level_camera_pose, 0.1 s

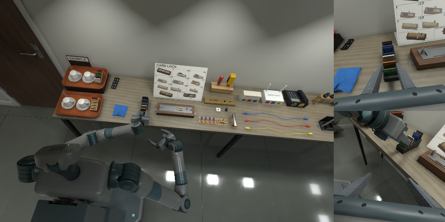R 2 1381 556, -50 66 56, 74 0 67, 118. L -109 1358 749, 6 58 82, 100 0 -7, 45. Base. Camera 1427, 5 87 49, 100 -6 0
R501845389450566556574500567118 L473840437506558582600500493045 B500500500

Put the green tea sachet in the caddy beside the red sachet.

L473836437505557582600500493044
